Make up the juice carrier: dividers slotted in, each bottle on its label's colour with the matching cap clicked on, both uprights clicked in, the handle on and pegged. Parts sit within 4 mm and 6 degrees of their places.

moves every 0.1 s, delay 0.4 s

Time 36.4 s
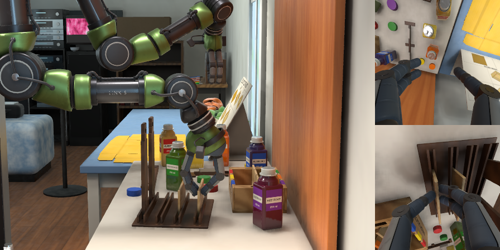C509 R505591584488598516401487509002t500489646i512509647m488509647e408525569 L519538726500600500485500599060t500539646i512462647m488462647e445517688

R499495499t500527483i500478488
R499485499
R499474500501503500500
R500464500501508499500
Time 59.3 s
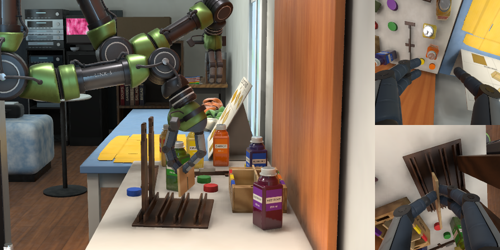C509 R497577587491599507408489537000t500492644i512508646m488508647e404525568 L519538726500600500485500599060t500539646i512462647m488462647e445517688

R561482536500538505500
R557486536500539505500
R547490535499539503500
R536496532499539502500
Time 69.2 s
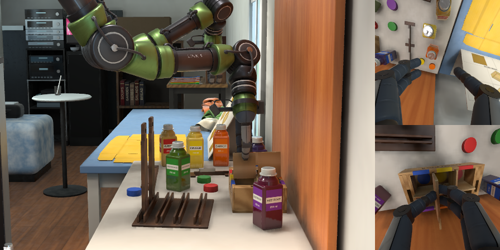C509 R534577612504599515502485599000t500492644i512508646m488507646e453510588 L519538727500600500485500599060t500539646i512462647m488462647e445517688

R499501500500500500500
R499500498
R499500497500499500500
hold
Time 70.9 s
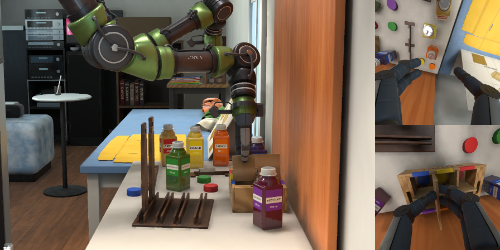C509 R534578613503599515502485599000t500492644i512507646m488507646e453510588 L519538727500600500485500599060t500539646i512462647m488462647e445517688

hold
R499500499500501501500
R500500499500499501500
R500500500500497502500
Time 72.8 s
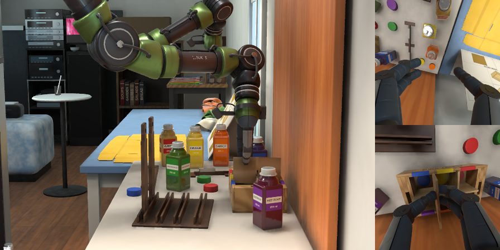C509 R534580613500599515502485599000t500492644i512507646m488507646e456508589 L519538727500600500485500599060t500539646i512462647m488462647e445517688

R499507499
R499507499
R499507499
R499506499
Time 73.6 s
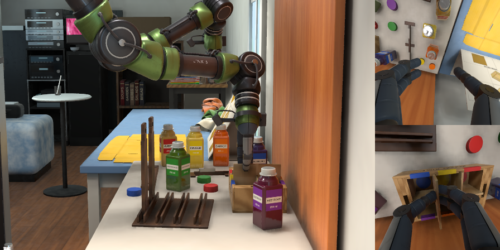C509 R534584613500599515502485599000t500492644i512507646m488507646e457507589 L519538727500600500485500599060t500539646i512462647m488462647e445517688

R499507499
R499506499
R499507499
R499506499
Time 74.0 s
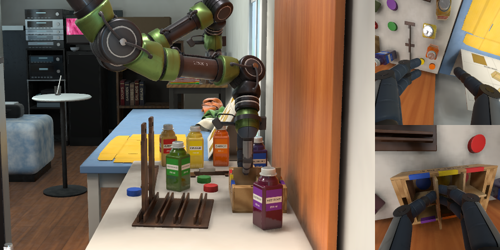C509 R534587613500599515502485599000t500492644i512507646m488507646e457507590 L519538727500600500485500599060t500539646i512462647m488462647e445517688

R499507499
R499506499
hold
hold
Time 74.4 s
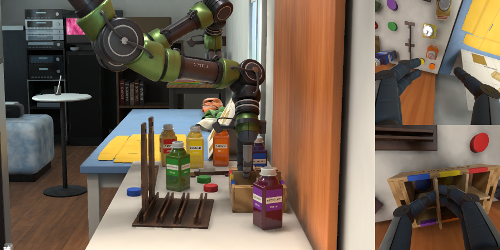C509 R535589613500599515502485599000t500492644i512507646m488507646e458506590 L519538727500600500485500599060t500539646i512462647m488462647e445517688

hold
hold
R499499499501500501500t500516493i500484492m500484492
R499497499t500503499i500497499m500497499
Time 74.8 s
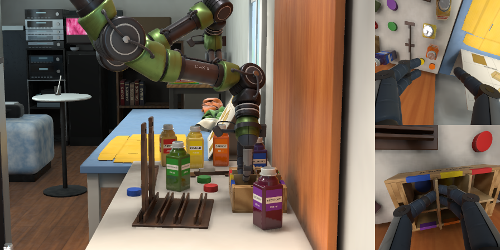C509 R535591613500599515502485599000t500492644i512507646m488507646e459506590 L519538727500600500485500599060t500539646i512462647m488462647e445517688

R499489499t500499500i500501500m500501500
R500478497500498500500t500498500i500502500m500502500
R502465488498491500500t500497499i500503499m500503499
R505455476497483500500t500494499i500507499m500507499
R507450458496474500500t500485500i500516499m500516499
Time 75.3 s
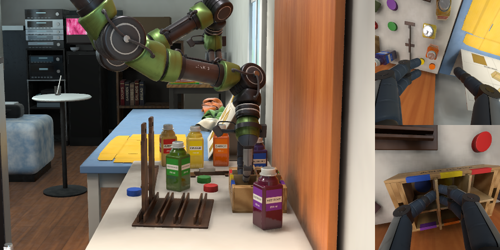C509 R535590613499599515503485599001t500490645i512509647m488508647e459506590 L519538727500600500485500599060t500539646i512462647m488462647e445517688

R508449443496467500500t500481501i500520501m500520501
R508455429496463500500i500515501
R507462421497462499500
R509472417498462496500
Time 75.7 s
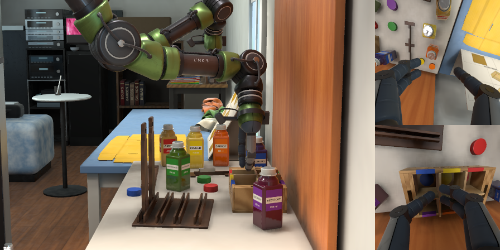C509 R536578607497599513489487598016t500483645i512516646m488516646e455509587 L519538727500600500485500599060t500539646i512462647m488462647e445517688

R510480418500463495500
R510487433500466495500
R508492451500470497500
R505498473498477499500
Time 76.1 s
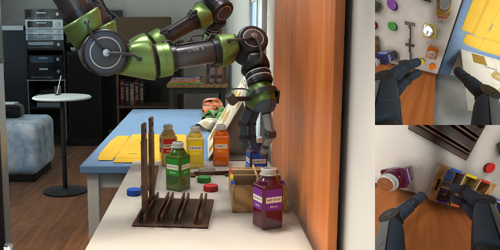C509 R539566585494599509452489587045t500469645i512530647m488531647e449514578 L519538726500600500485500599060t500539646i512462647m488462647e445517688

R502503487497484500500
hold
hold
hold
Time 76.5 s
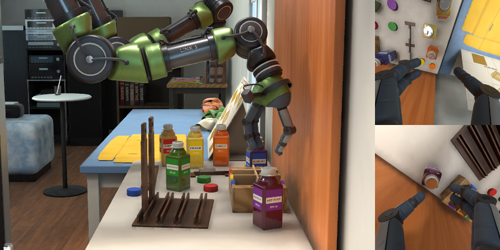C509 R542563568494600507426491566045t500468645i512530647m488531647e446516571 L519538726500600500485500599060t500539646i512462647m488462647e445517688

R499500500500499499500
hold
hold
R499499499500500500500
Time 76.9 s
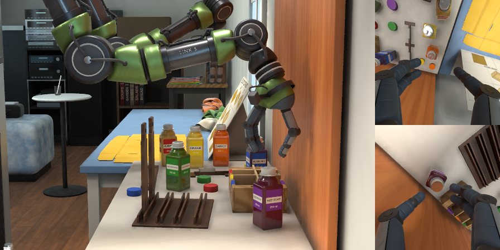C509 R543564567494600505421492560045t500468645i512530647m488531647e446516570 L519538727500600500485500599060t500539646i512462647m488462647e445517688

R499500500
R498506500
R498513501500501500500
R498519501
R498522501
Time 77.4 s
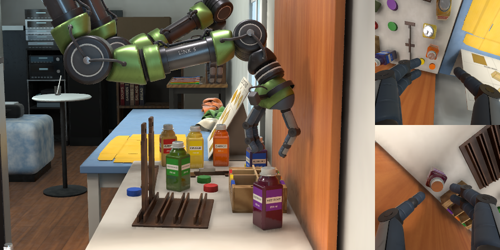C509 R543564567494600505420493560045t500468645i512530647m488531647e446516570 L519538726500600500485500599060t500539646i512462647m488462647e445517688

R498521500
R498519500
R499515500
R499511500
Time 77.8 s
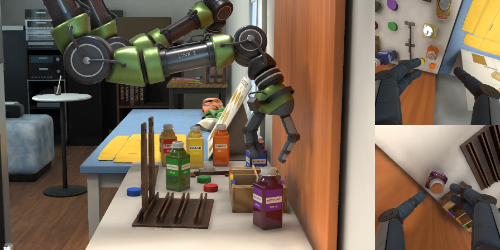C509 R542569567494600505421492561045t500468645i512530647m488531647e445516571 L519538726500600500485500599060t500539646i512462647m488462647e445517688

hold
hold
hold
R499500499
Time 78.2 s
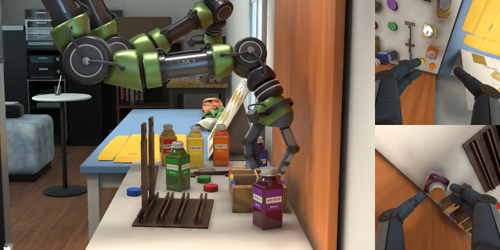C509 R542574567494600505421492561045t500468645i512530647m488531647e445516571 L519538726500600500485500599060t500539646i512462647m488462647e445517688

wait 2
Rt500505500i500495500m500494500
hold
Rt500505500i500495500m500494500
Rt500505500i500495500m500494500
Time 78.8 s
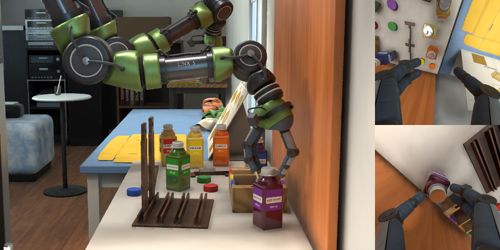C509 R542575567494600505421492561045t500468645i512530647m488531647e445517571 L519538726500600500485500599060t500539646i512462647m488462647e445517688

Rt500505500i500495500m500494500
Rt500505500i500495500m500494500
Rt500505500i500495500m500494500
Rt500499500i500495500m500499500
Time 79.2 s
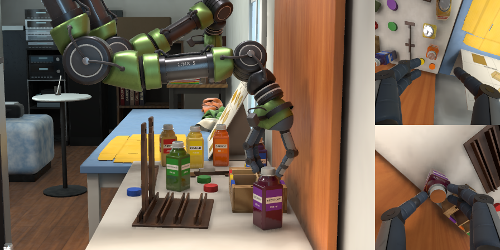C509 R542575567494600505421492561033t500474645i512525647m488524647e445516571 L519538726500600500485500599060t500539646i512462647m488462647e445517688

Ri500494500
Rt500506498i500496499m500494498
Rt500516495i500492497m500488496
Rt500520493i500489495m500486495
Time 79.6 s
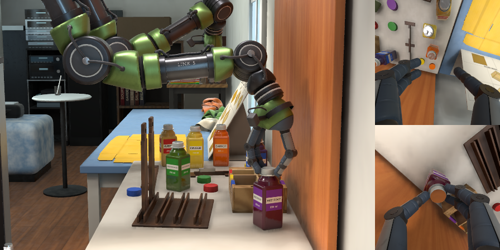C509 R542575567494600505421493561026t500477646i512520647m488520647e445516571 L519538726500600500485500599060t500539646i512462647m488462647e445517688

R499499500t500517494i500488495m500486495
R499497500i500487495m500485495
R499493500i500486495
R499485499
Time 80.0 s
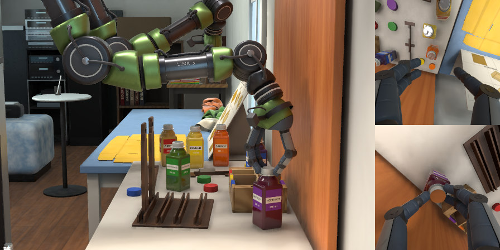C509 R542575567494600505421493561022t500480645i512519647m488519647e445516571 L519538726500600500485500599060t500539646i512462647m488462647e445517688

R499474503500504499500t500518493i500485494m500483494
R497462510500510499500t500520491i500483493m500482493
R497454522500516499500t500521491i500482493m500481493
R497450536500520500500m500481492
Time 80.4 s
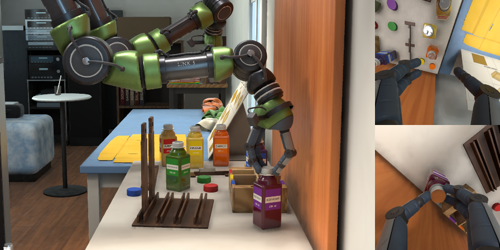C509 R542574567494600505421492561021t500480645i512518647m488518647e445517571 L519538726500600500485500599060t500539646i512462647m488462647e445517688

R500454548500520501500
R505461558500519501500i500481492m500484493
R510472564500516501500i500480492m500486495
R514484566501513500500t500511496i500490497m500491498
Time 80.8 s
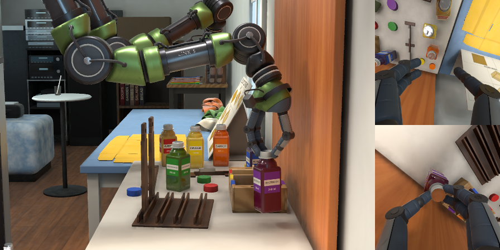C509 R542562572496600505429493570018t500481644i512518647m488516646e446516573 L519538726500600500485500599060t500539646i512462647m488462647e445517688

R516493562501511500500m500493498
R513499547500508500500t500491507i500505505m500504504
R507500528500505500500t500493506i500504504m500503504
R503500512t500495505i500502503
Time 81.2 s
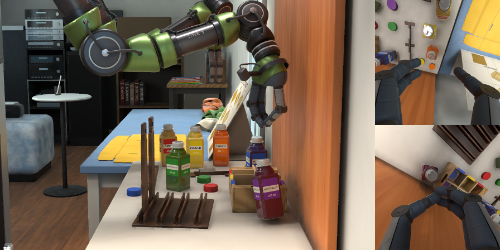C509 R544552591496600506444493582000t500497638i512504641m488504642e454511581 L519538727500600500485500599060t500539646i512462647m488462647e445517688

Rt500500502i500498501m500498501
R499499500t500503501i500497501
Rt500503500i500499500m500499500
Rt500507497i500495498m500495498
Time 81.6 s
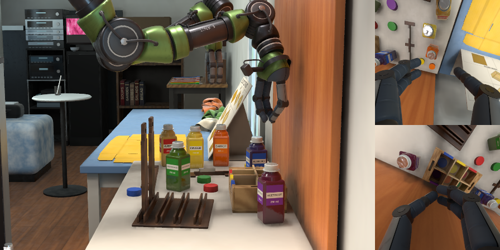C509 R548552603497600506450493586000t500491645i512507646m488507646e459507586 L519538727500600500485500599060t500539646i512462647m488462647e445517688

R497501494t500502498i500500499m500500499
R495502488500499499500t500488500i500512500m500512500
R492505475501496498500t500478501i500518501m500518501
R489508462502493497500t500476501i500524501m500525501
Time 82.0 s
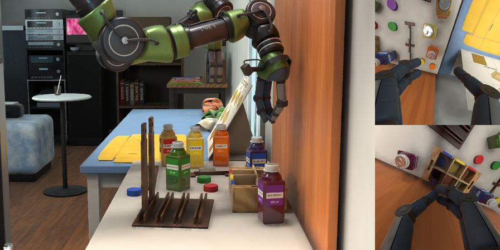C509 R548552603497600506450493586000t500494645i512505646m488504646e459506587 L519538726500600500485500599060t500539646i512462647m488462647e445517688

R490513449503491497500
R492517440503489499500i500511500
R497520444501490501500
R500521454498492502500
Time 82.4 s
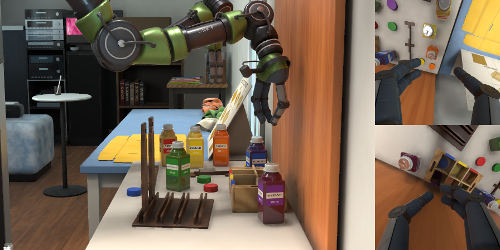C509 R546553597498600507447493584027t500476645i512520647m488520647e456509583 L519538727500600500485500599060t500539646i512462647m488462647e445517688

R501520470497495502500
R501517482497496501500
R499512492
hold
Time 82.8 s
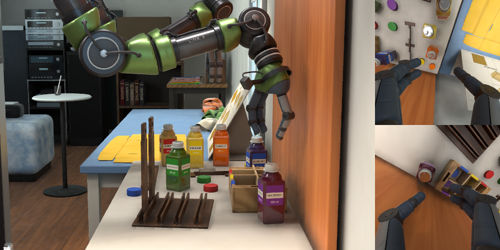C509 R545559581497600509438491578045t500468645i512531647m488531647e451513576 L519538726500600500485500599060t500539646i512462647m488462647e445517688

hold
R499500499
hold
hold
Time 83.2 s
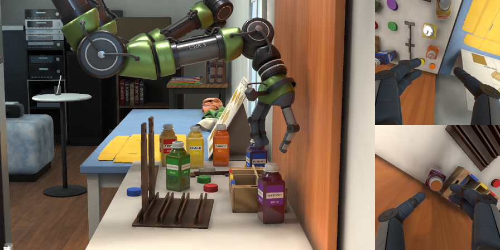C509 R545564576495600506436492576046t500468645i512531647m488531647e451513575 L519538727500600500485500599060t500539646i512462647m488462647e445517688

R500506500499500500500
R500514500499501500500
R499520500
R499522500
R499521499
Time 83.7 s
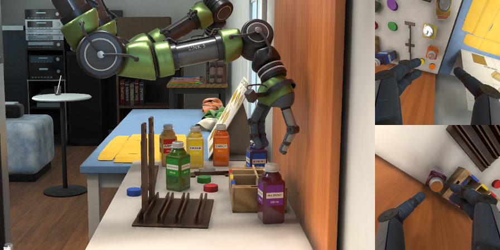C509 R546564576496600506436493576046t500468645i512531647m488531647e451513575 L519538726500600500485500599060t500539646i512462647m488462647e445517688

R499519499
R499514499
R499510499
R499506500
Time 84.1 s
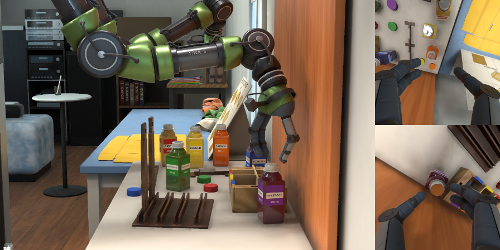C509 R546571576495600505436493577046t500468645i512531647m488531647e451513575 L519538726500600500485500599060t500539646i512462647m488462647e445517688

hold
hold
hold
R499499499
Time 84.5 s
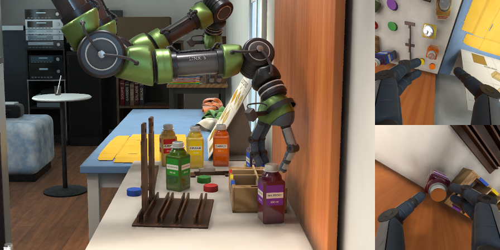C509 R546575576496600505436493577046t500468645i512531647m488531647e451513575 L519538726500600500485500599060t500539646i512462647m488462647e445517688

hold
Rt500504500i500496500m500496500
Rt500505500i500495500m500495500
Ri500495500m500495500
Rt500505500i500495500m500495500
Rt500505500i500495500m500495500
Ri500495500m500495500
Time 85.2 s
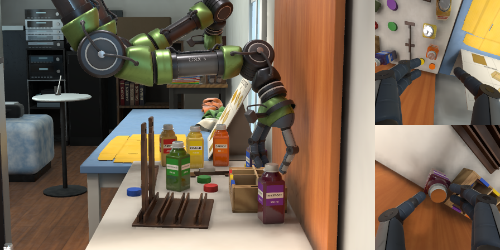C509 R546575576496600505436493577040t500471645i512528647m488528647e451513575 L519538726500600500485500599060t500539646i512462647m488462647e445517688

Rt500505500i500495500m500495500
Rt500504500i500495500m500495500
Rt500499500i500495500m500495500
Rt500504499i500496499m500496499
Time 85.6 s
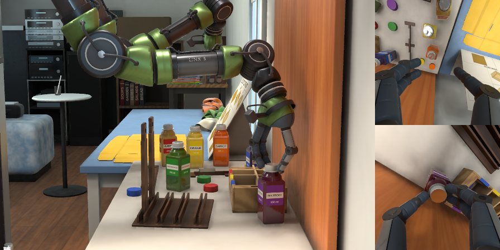C509 R546575576496600505436493577029t500477645i512523647m488523647e451513575 L519538726500600500485500599060t500539646i512462647m488462647e445517688

Rt500514495i500490496m500490496
Rt500523491i500485494m500485494
Rt500523490i500483493m500484494
Ri500481492m500482493
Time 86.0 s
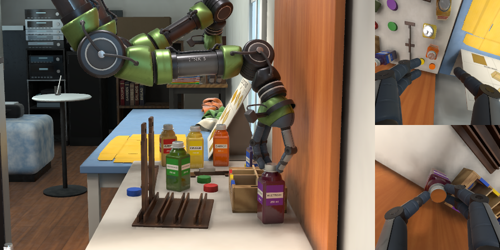C509 R546575576496600505436493577025t500477646i512519647m488520647e451513575 L519538726500600500485500599060t500539646i512462647m488462647e445517688

hold
Ri500481493
hold
hold
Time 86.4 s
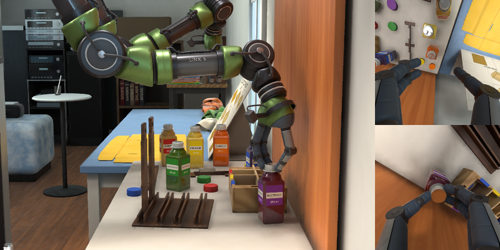C509 R546575576496600505436493577020t500482644i512519646m488519646e451513575 L519538726500600500485500599060t500539646i512462647m488462647e445517688

R499497500
R499494500
R499490500
R499487500
R498489500
R499491499
hold
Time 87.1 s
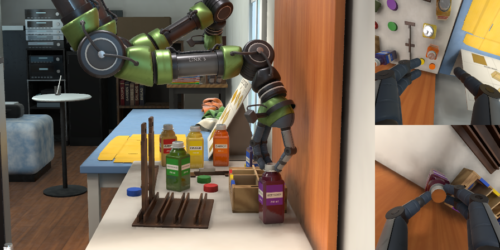C509 R546575576496600505436493577020t500482644i512519647m488519646e451513575 L519538726500600500485500599060t500539646i512462647m488462647e445517688

R499497499
hold
hold
R498488500500504499500
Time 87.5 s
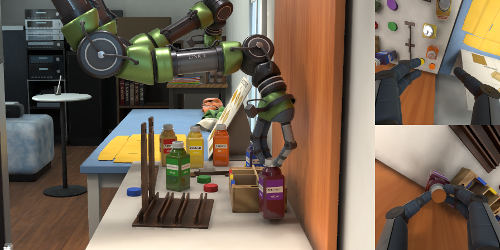C509 R546572576496600505436493577020t500482644i512519647m488519646e451513575 L519538726500600500485500599060t500539646i512462647m488462647e445517688

R497477502500508499500
R495462508500512499500
R493453516499513500500
R495451529500511500500
R498455542500508501500
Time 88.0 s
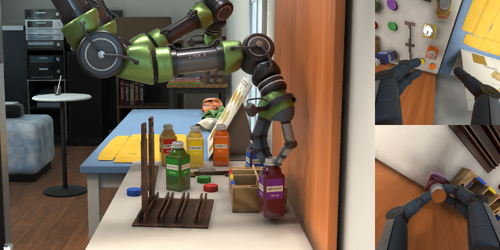C509 R546571576496600505438493578020t500482644i512519647m488519646e451513575 L519538726500600500485500599060t500539646i512462647m488462647e445517688

R504466553501505501500t500519492i500481492m500482493
R509476560
R512489557501502500500
R511499547500502500500
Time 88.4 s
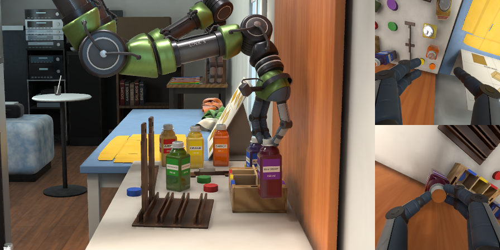C509 R544558582497600505448494585020t500482644i512519647m488519646e453512578 L519538726500600500485500599060t500539646i512462647m488462647e445517688

R508507531
R504510516
R501508505500501500500
R499504501
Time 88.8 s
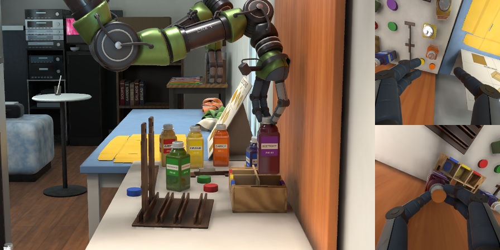C509 R547551599497600506451493587020t500482644i512519646m488518646e459507586 L519538727500600500485500599060t500539646i512462647m488462647e445517688

hold
hold
hold
R499499499
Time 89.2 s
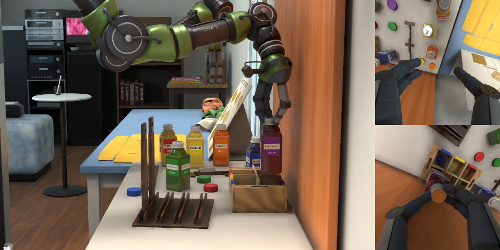C509 R549554605497600505452494588020t500482644i512519646m488518646e461505588 L519538727500600500485500599060t500539646i512462647m488462647e445517688

R499500498501499500500
R499502496501498500500
R500504496
R500505497500498500500
R499505498
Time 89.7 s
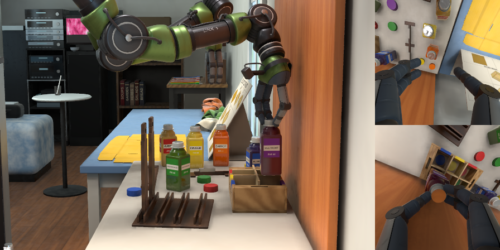C509 R549554605497600505452494588020t500482644i512519646m488518646e461505588 L519538727500600500485500599060t500539646i512462647m488462647e445517688

R499504498
R499503499
R499502499
R498502500
